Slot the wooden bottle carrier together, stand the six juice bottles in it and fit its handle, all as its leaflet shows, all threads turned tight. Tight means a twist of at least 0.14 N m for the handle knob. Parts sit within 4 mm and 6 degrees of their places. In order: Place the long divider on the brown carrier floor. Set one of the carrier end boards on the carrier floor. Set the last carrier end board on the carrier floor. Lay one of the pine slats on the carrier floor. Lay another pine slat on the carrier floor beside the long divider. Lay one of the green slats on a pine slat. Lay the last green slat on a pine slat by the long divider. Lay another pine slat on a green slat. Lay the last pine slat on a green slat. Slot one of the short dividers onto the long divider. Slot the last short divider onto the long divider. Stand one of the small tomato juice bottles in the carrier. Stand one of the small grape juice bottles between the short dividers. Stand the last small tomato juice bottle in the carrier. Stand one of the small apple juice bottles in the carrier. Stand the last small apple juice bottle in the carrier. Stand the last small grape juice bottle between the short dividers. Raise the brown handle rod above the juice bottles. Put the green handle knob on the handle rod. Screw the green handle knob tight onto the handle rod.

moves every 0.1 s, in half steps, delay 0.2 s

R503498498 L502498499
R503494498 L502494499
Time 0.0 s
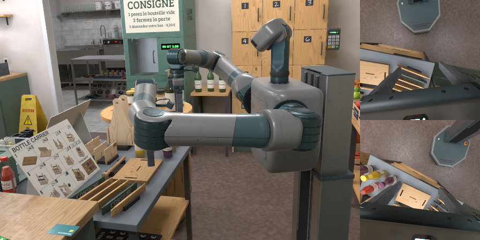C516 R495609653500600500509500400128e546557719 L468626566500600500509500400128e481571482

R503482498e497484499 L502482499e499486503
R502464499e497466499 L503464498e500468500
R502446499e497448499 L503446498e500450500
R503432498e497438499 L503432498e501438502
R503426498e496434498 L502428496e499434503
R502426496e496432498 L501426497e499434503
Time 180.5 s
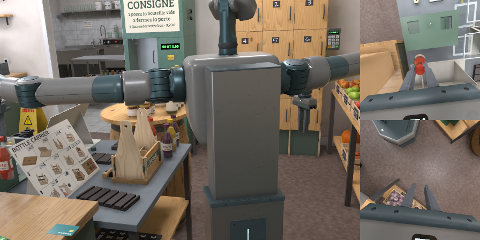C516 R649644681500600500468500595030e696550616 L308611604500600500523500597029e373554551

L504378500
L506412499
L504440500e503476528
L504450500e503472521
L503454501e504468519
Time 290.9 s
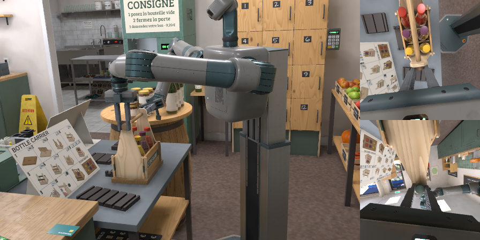C516 R449612685477500403584450480031e496541785 L435615625501600501597500477029e468536547

R502498499465500353500
R502498499465500353500
R503498501465500353500
R504498500465500353500e488496496
R504498500465500356500
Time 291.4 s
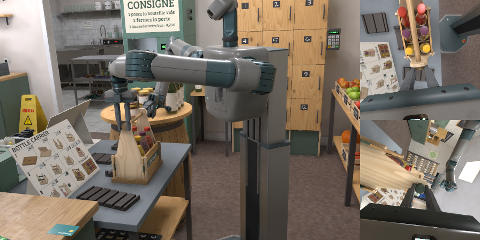C516 R448612684477500403502400500031e492539783 L435615625501600501597500477029e468536547

R503498501465500356500
R503498501466500362500
R503498501476500398500
R503498501486500441500
R503498501495500475500
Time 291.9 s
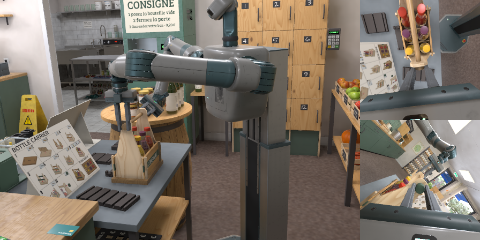C516 R448612684477500403421442519031e490538782 L435615625501600501597500477029e468536547

hold
hold
hold
R504498500501500502510
R504498500501500502509
hold
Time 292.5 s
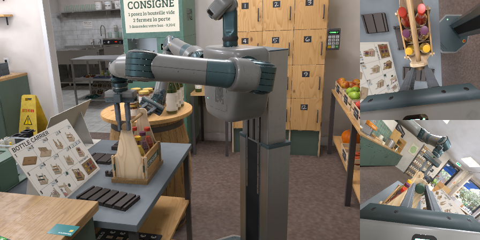C516 R448612684477500403415452520031e489538782 L435615625501600501597500477029e468536547

hold
R502498499502500508500
R502498499511500545500
R502498499522500587500
R503498498529500622500
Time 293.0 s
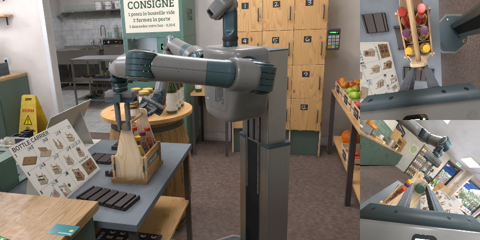C516 R449612685477500403418446519040e490537782 L435615625501600501597500477029e468536547

R503498498534500638500
R503498498534500643500
R503498498535500644500e519514508 L503498498
R502498499535500647500 L502498496
R502498499535500647500
